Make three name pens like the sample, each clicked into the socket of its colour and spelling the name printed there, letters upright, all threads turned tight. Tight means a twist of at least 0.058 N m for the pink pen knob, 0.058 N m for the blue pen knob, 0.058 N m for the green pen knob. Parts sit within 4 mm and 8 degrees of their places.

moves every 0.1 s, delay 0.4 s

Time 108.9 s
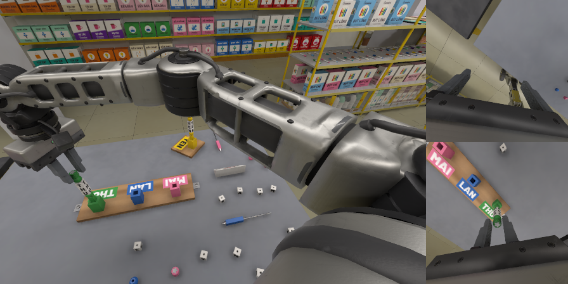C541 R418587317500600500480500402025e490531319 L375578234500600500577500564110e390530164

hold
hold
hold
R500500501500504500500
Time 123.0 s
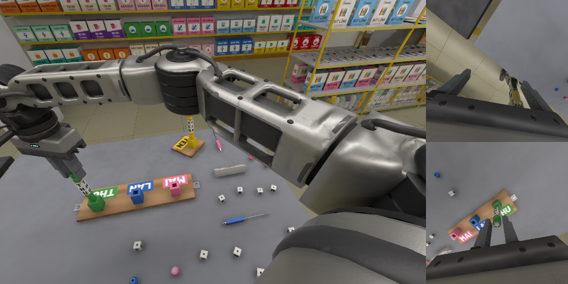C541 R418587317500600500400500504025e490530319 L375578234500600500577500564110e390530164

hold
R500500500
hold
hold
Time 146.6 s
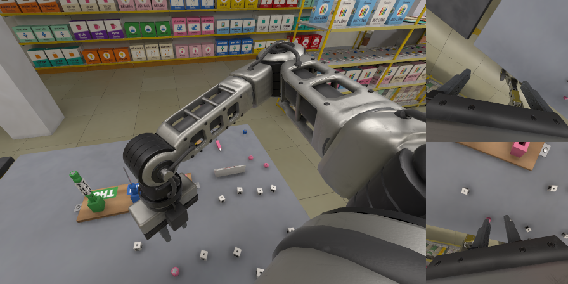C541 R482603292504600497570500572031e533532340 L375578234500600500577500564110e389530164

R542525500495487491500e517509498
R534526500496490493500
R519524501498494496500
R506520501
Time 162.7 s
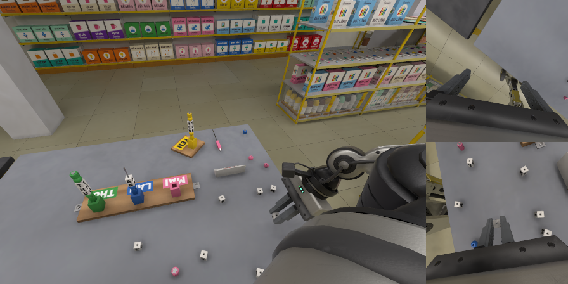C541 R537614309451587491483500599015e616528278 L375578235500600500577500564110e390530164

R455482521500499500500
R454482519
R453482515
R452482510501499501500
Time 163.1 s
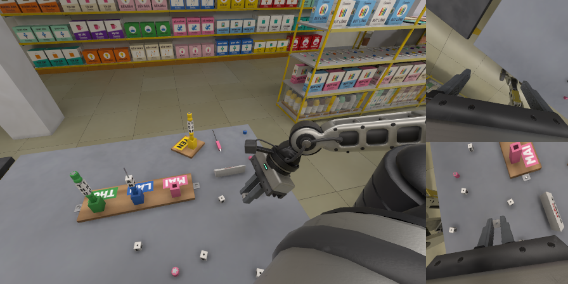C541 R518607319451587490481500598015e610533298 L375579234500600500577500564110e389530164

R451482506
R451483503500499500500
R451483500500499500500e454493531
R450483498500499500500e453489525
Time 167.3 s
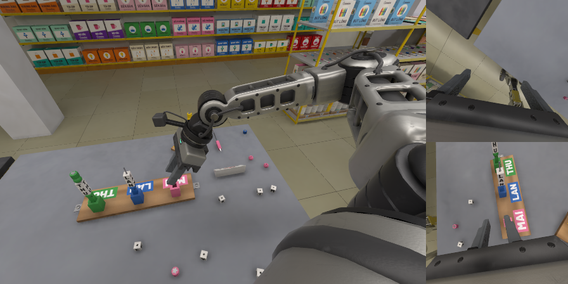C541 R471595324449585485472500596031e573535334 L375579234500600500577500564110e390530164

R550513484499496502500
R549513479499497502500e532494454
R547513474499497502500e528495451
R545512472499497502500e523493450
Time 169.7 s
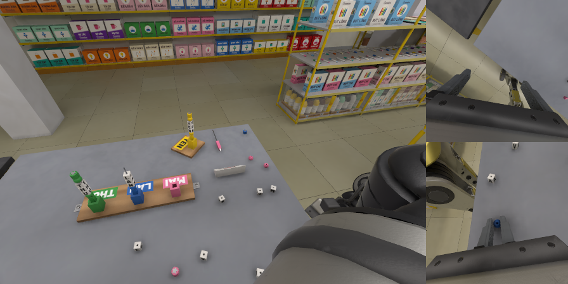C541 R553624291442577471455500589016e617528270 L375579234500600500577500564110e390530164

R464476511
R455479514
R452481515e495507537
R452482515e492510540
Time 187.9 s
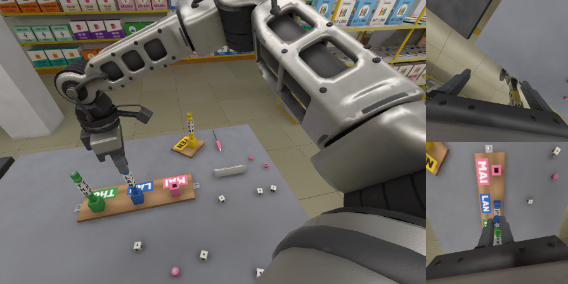C541 R444587324500600500543500410023e512508329 L375579234500600500577500564110e390530164

R500500500500450500500
R500501500500445500500
R500501500500444500500
R500500500500444500500
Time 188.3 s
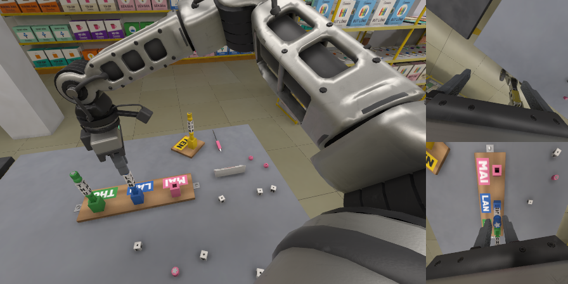C541 R444587324500600500549500413025e512508329 L375579234500600500577500564110e390530164

R500500500500444500500e501505502
R500500500500445500500
R500500500500445500500
R500500500500444500500
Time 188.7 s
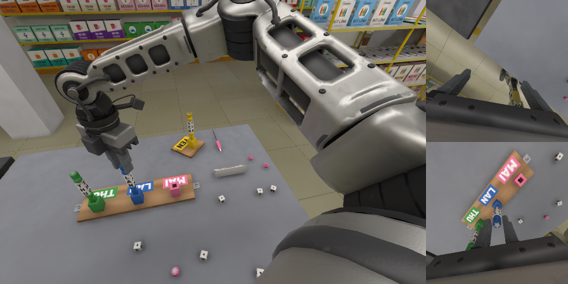C541 R444587324500600500596500472025e513512331 L375579234500600500577500564110e390530164

R500500500500444500500
R500500500500444500500
R500500500500445500500
R500500500500445500500e501503501
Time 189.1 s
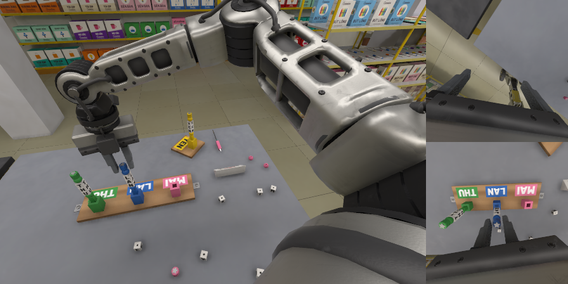C541 R444587324500600500591500542025e514515333 L375579234500600500577500564110e390530164

R500500500500444500500
R500500500500444500500
R500500500500444500500
R500500500500444500500
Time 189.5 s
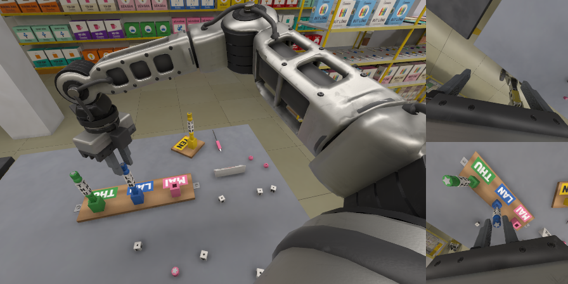C541 R444587324500600500521500598025e514518334 L375579234500600500577500564110e390530164

R500500500500444500500
R500500500500445500500e502503501
R500500500500445500500
R500500500500444500500
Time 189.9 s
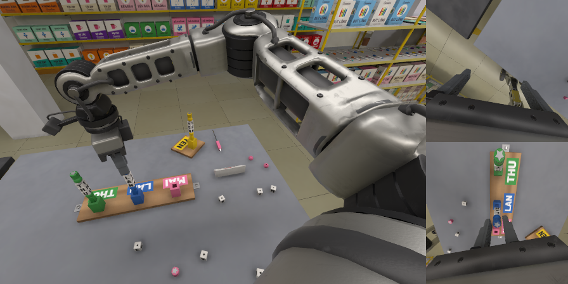C541 R445587324500600500443500582025e515520334 L375579234500600500577500564110e390530164

R500500500500444500500
R500500500500444500500
R500500500500444500500e499501500
R500501500500445500500
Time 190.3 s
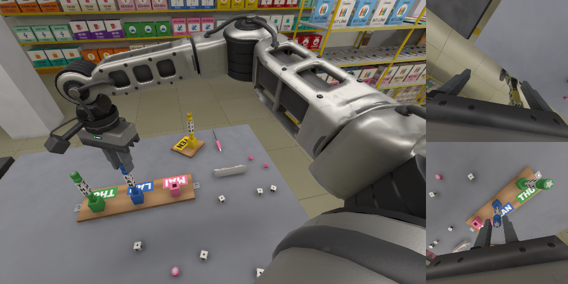C541 R444587324500600500401500514025e515522335 L375579234500600500577500564110e390530164

R500500500500445500500
R500500500500444499500
R500500500500456500500
R500500500500478500500
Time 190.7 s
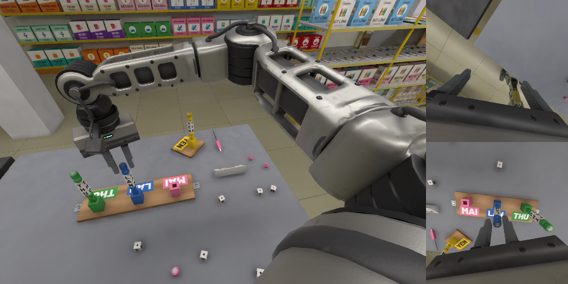C541 R444587324500600500417500445025e515524335 L375579234500600500577500564110e390530164

hold
hold
hold
R500500500500501500476
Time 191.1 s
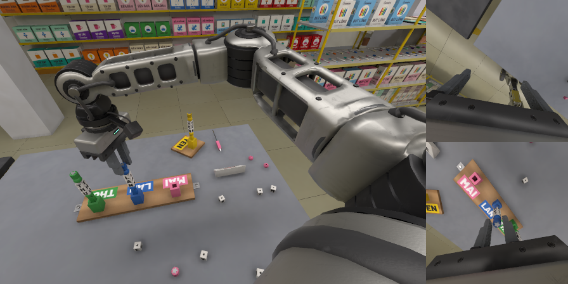C541 R444587324500600500487500401025e515525335 L375579234500600500577500564110e390530164

hold
R500500500500500500500
hold
R500500500500512500500
R500500500500534500500
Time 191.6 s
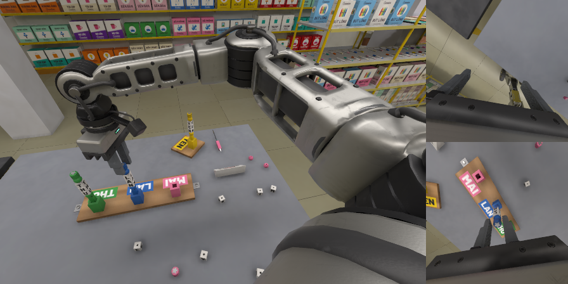C541 R444587324500600500492500400025e515525335 L375579234500600500577500564110e390530164

R500500500500550500500e499495499
R500500500500555500500
R500500500500556500500
R500500501500556500500
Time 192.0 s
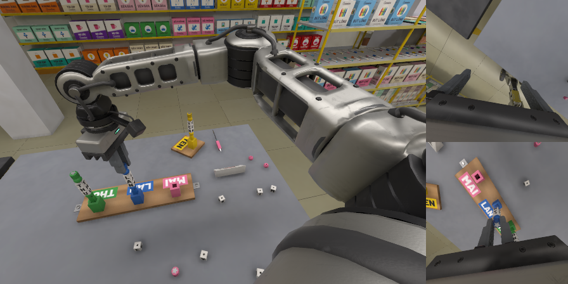C541 R444587324500600500486500401015e515525335 L375579234500600500577500564110e390530164

R500500501500555500500
R500500501500555500500e500494499
R500500500500556500500
R500500500500556500500
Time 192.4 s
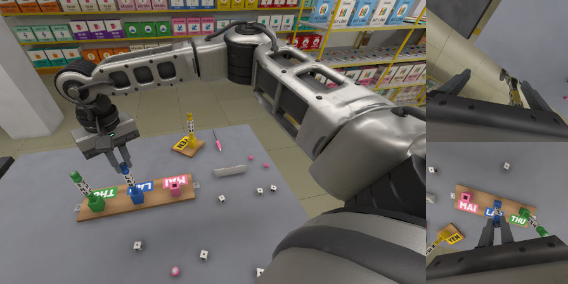C541 R444587324500600500427500431015e515524335 L375578234500600500577500564110e390530164

R500500501500556500500
R500500501500556500500
R500500500501556500500e500494499
R500500500501556500500
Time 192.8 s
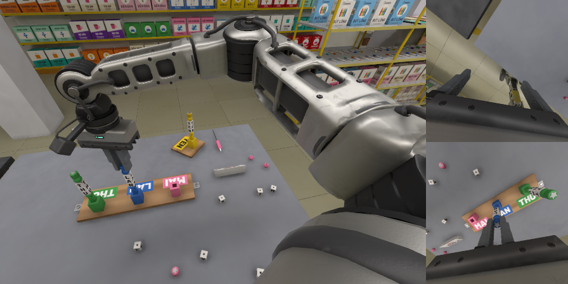C541 R444587324500600500401500516015e515522335 L375578235500600500577500564110e390530164

R500500501500555500500
R500500501500555500500e499493498
R500500500501556500500
R500500500501556500500
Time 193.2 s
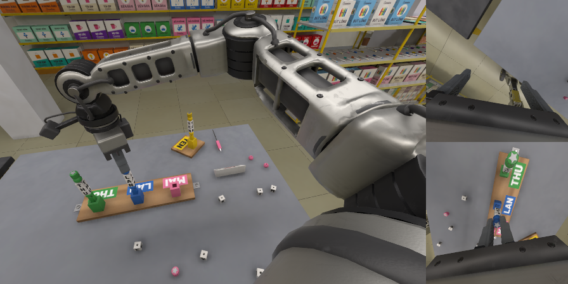C541 R444587324500600499437501578015e515520334 L375578235500600500577500564110e390530164

R500500500500556500500
R500500500500556500500
R500500500500556500500e498491497
R500500500500555500500
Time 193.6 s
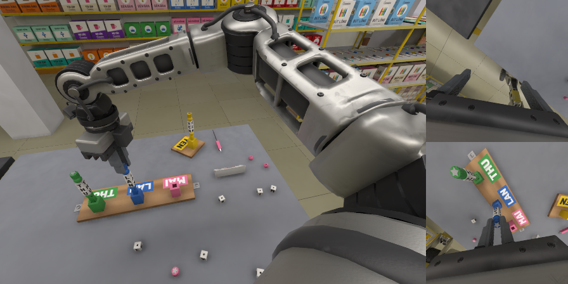C541 R444587324500600500524500597015e514518334 L375579234500600500577500564110e390530164

R500500500500555500500
R500500500500556499500
R500500500500556499500
R500500500500556500500
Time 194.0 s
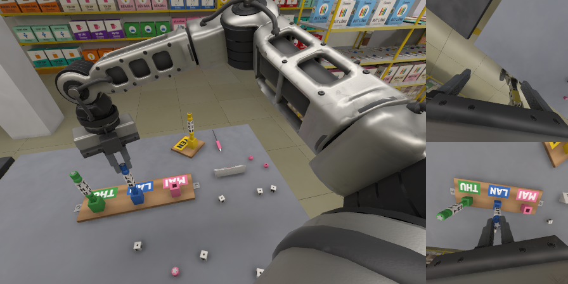C541 R444587324500600500588500548015e514515333 L375579234500600500577500564110e390530164

R500500500500556500500e497489495
R500500500500555500500
R500500500500543500500
R500500500500522500500
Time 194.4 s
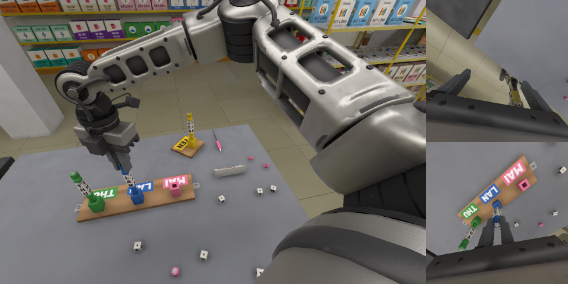C541 R444587324500600500595500469015e513512331 L375579234500600500577500564110e390530164

hold
hold
R500500500499500500510
hold
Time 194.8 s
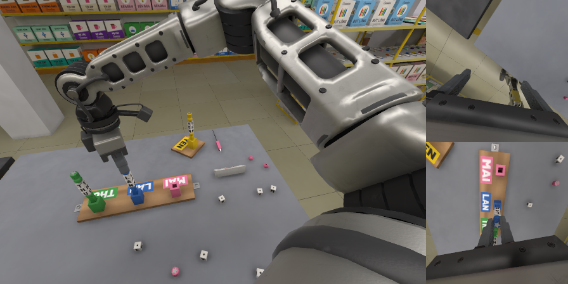C541 R444587324500600500553500415015e512508330 L375579235500600500577500564110e390530164

hold
hold
R500500500500496500500
R500500500500477500500
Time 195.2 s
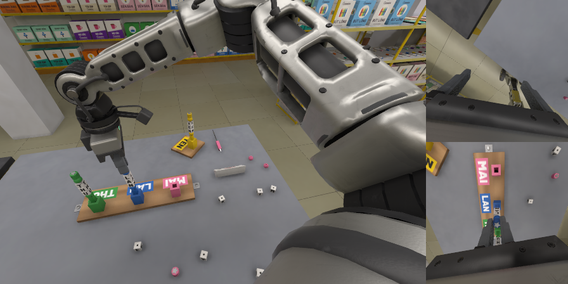C541 R444587324500600500543500410020e512508330 L375579234500600500577500564110e390530164

R500500500500456500500
R500500500501446500500
R500500500501445500500
R500500500500444500500
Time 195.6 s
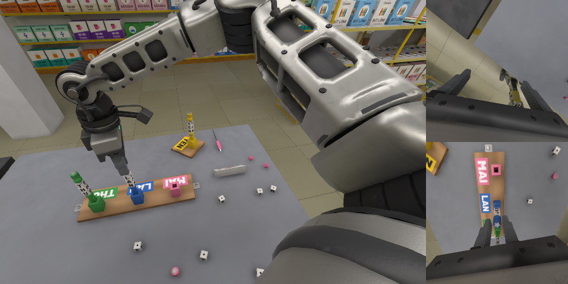C541 R444587324500600500545500411025e512508330 L375579234500600500577500564110e390530164

R500500501500444500500
R500500500500444500500
R500500500500444500500e500504501
R500500500500444500500
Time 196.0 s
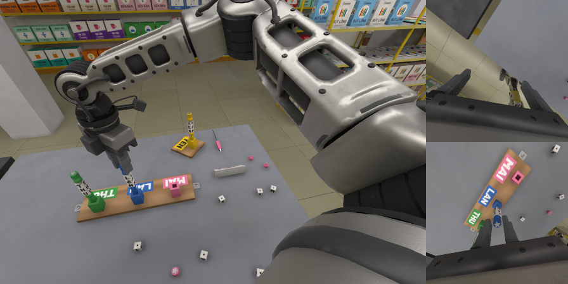C541 R444587324500600500592500462025e513512331 L375579234500600500577500564110e390530164

R500500500500445500500
R500501500500445500500
R500500500500444500500
R500500500500444500500
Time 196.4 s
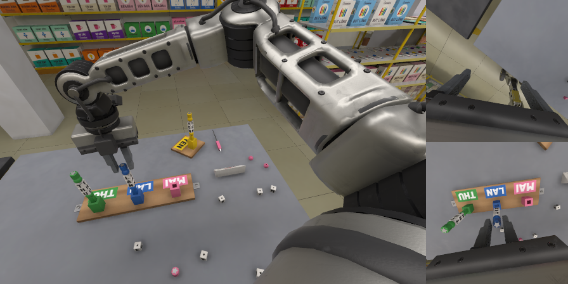C541 R444587324500600500591500542025e514515333 L375579234500600500577500564110e390530164

R500500500500444500500
R500500500500444500500
R500500500500444500500e501503501
R500500500500444500500
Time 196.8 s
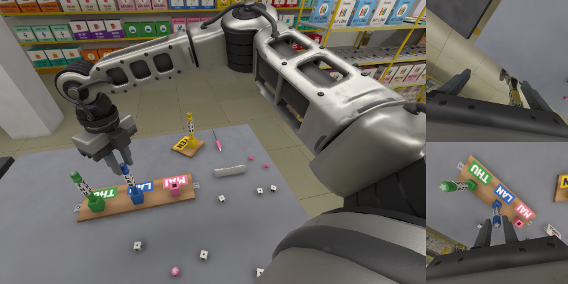C541 R444587324500600500531500595025e514518333 L375578234500600500577500564110e390530164

R500500500500444500500
R500500500500445500500
R500500500500445500500
R500500500500444500500e499501500
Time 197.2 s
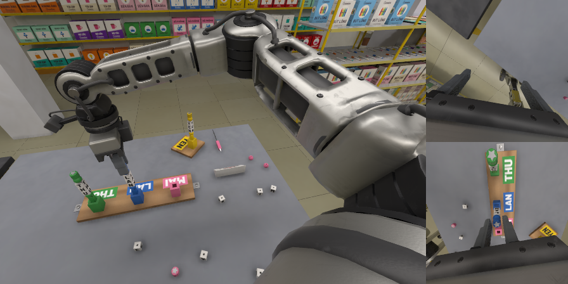C541 R444587324500600500460500592025e515520334 L375578234500600500577500564110e390530164

R500501500500444500500
R500500500500444500500
R500500500500444500500
R500500500500444500500
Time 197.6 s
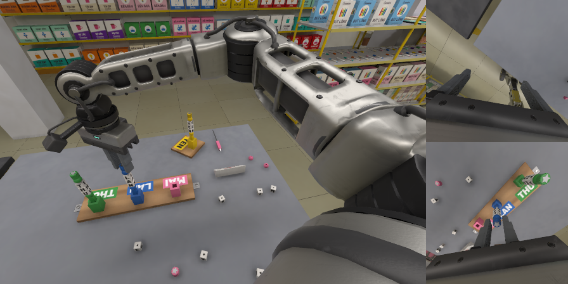C541 R444587324500600500403500524025e515523335 L375579234500600500577500564110e390530164

R500500500500444500500
R500500500500444500500
R500500500500448500500
R500500500500468500500
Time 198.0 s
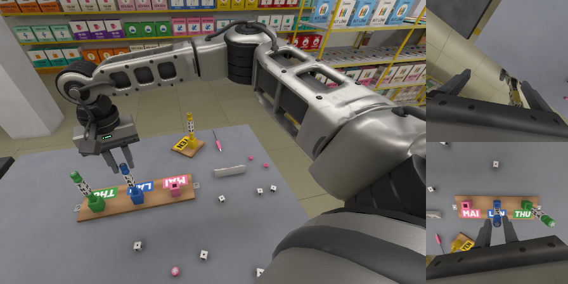C541 R444587324500600500417500444025e515524335 L375579234500600500577500564110e390530164

R500500500500488500500
hold
hold
R500500500500500500476
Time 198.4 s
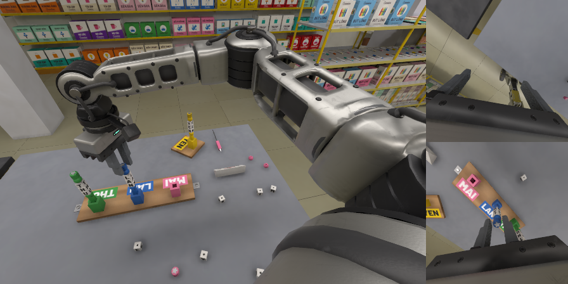C541 R444587324500600500474500403025e516526335 L375579234500600500577500564110e390530164

hold
hold
hold
R500500500500504500500e498496499
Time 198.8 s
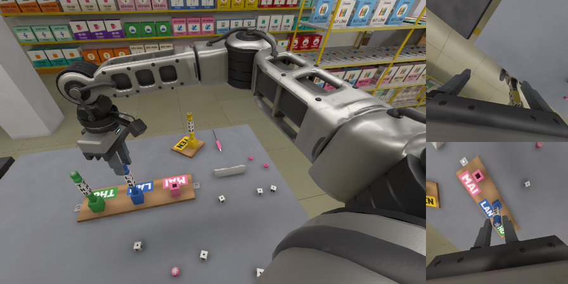C541 R444587324500600500493500400025e516526335 L375579234500600500577500564110e390530164

R500500500500523500500
R500500500500544500500
R500500500500554500500
R500500500500555500500
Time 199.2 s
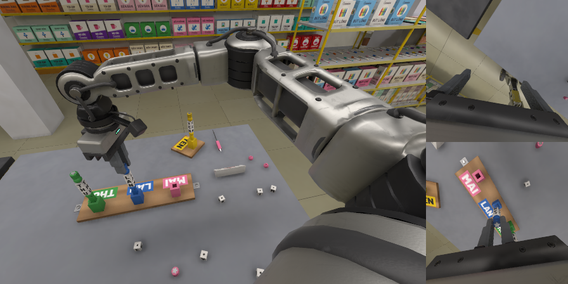C541 R444587324500600500494500400015e516526335 L375579234500600500577500564110e390530164

R500500500500556500500
R500500500500556500500e499494499
R500500500500556500500
R500500500500556500500
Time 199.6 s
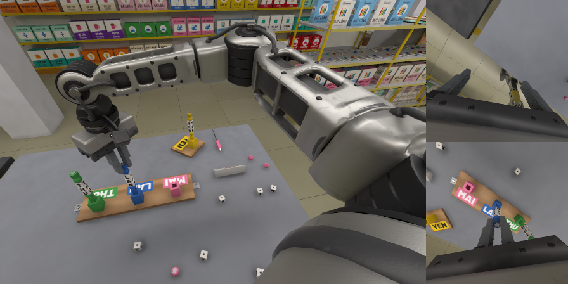C541 R444587324500600500444500417015e515525335 L375578234500600500577500564110e390530164

R500500500500556500500
R500500500500555500500
R500500500500555500500e501494499
R500500500500556500500
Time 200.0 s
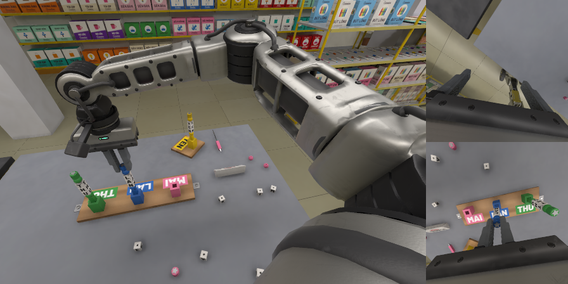C541 R444588324500600500401500485015e515523335 L375579235500600500577500564110e390530164

R500500500500556500500
R500500500500556500500
R500500500500556500500e499492498
R500500500500556500500
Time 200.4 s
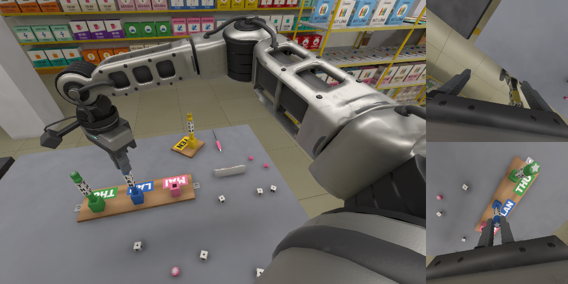C541 R444588324500600500416500554015e515522334 L375579234500600500577500564110e390530164

R500500500500556500500
R500500500500556500500
R500500500500556500500
R500500500500555500500
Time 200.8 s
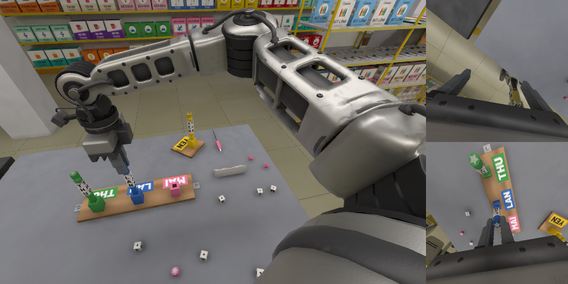C541 R444588324500600500483500598015e514519334 L375579234500600500577500564110e390530164

R500500500500555500500e499491497
R500500500500556500500
R500500500500556500500
R500500500500556500500
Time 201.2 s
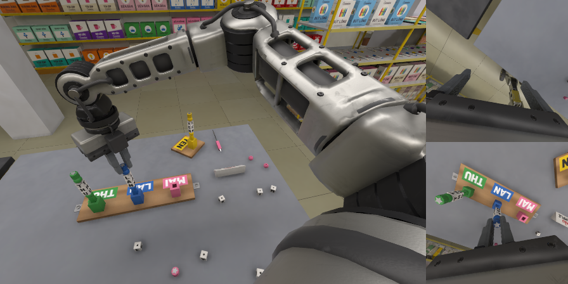C541 R444588324500600500568500573015e514517333 L375579234500600500577500564110e390530164

R500500500500556500500
R500500500500556500500
R500500500500555500500
R500500500500552500500e497489495
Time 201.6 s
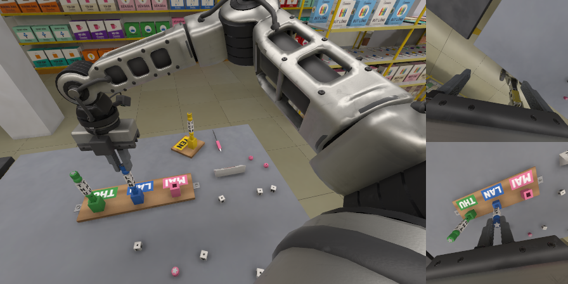C541 R444588324500600500600500510015e514514332 L375579234500600500577500564110e390530164

R500500500500533500500
R500500500500512500500
hold
hold
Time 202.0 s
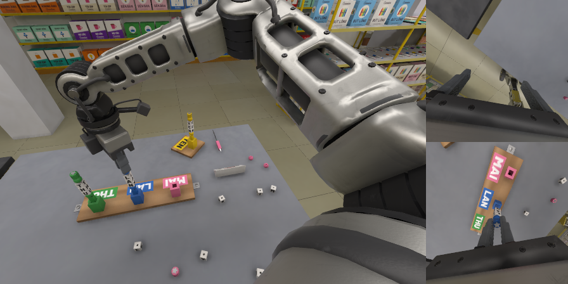C541 R444588324500600500568500427015e513511331 L375579234500600500577500564110e390530164

R500500500500500500510
hold
hold
hold
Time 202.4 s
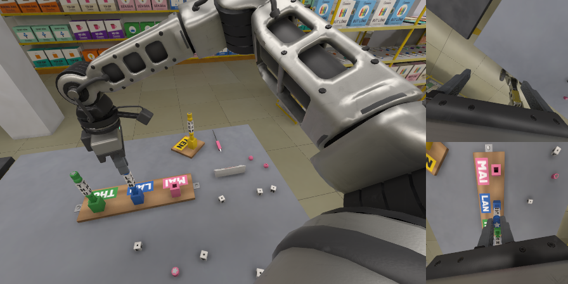C541 R444588324500600500544500410015e512509330 L375579234500600500577500564110e390530164

R500500500500488500500
R500500500500466500500
R500500501500450500500
R500500500500445500500
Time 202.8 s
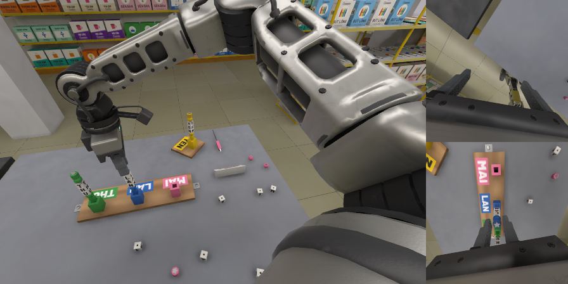C541 R444588324500600500543500410025e512509330 L375579234500600500577500564110e390530164

R500500500500444500500
R500500500501444500500
R500500500500445500500
R500500500500444500500
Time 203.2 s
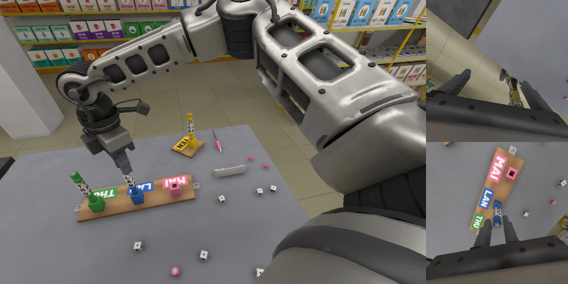C541 R444588324500600500583500444025e513511331 L375579234500600500577500564110e390530164

R500500500500444500500
R500500500500444500500e501504501
R500500500500445500500
R500500500500445500500
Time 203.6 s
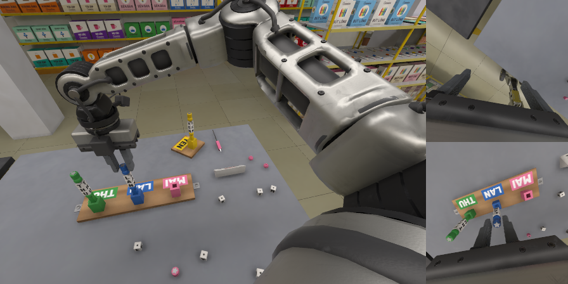C541 R444588324500600500597500523025e514515332 L375579234500600500577500564110e390530164

R500500500500444500500
R500500500500444500500
R500500500500444500500
R500500500500444500500e501503501
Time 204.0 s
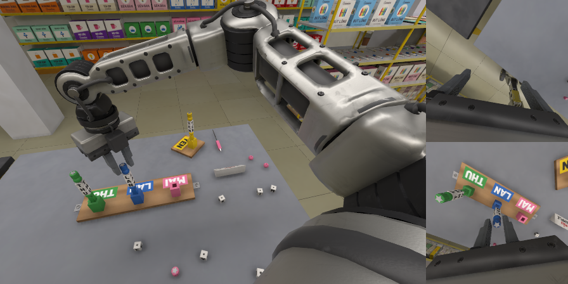C541 R444587324500600500558500581025e514517333 L375578234500600500577500564110e390530164

R500500500500445500500
R500500500500445500500
R500500500500444500500
R500500500500444500500
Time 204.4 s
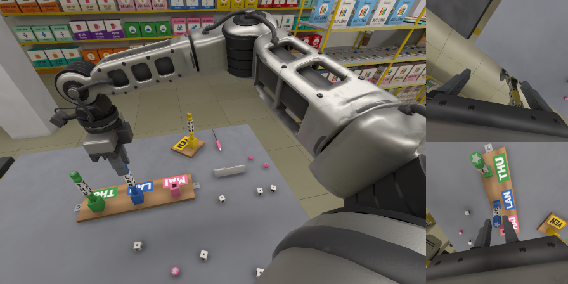C541 R444587324500600500480500598025e515520334 L375578234500600500577500564110e390530164

R500500500500444500500
R500500500500444500500e499501500
R500500500500444500500
R500500500500445500500
